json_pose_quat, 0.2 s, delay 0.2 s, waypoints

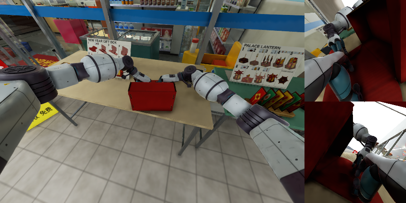R 834 -57 819, 2 50 -86, 2 86 50, 0, tips 25 46 129, 27 73 132, 9 54 84. L 832 58 802, 0 -2 -100, 2 100 -2, 29, tips 24 -24 133, 24 -92 135, 9 -55 93. Base. Head 0 48. Camera 222 0 1347, 67 0 -74, 0 -100 0
{"right": {"position": [0.834, -0.057, 0.819], "rotation": [0.009, 0.013, 0.966, 0.260], "gripper": 0.000, "thumb": [0.025, 0.046, 0.129], "index": [0.027, 0.073, 0.132], "middle": [0.009, 0.054, 0.084]}, "left": {"position": [0.832, 0.058, 0.802], "rotation": [0.001, -0.008, -1.000, 0.008], "gripper": 0.029, "thumb": [0.024, -0.024, 0.133], "index": [0.024, -0.092, 0.135], "middle": [0.009, -0.055, 0.093]}, "base": [0.000, 0.000, 0.000], "head": [0.000, 0.837]}

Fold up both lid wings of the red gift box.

{"right": {"position": [0.835, -0.051, 0.799], "rotation": [0.005, 0.012, 0.963, 0.270], "gripper": 0.009, "thumb": [0.024, 0.036, 0.136], "index": [0.026, 0.077, 0.135], "middle": [0.009, 0.055, 0.092]}, "left": {"position": [0.832, 0.069, 0.819], "rotation": [0.004, -0.011, -1.000, 0.000], "gripper": 0.035, "thumb": [0.024, -0.023, 0.133], "index": [0.023, -0.104, 0.139]}, "base": [0.000, 0.001, 0.001]}
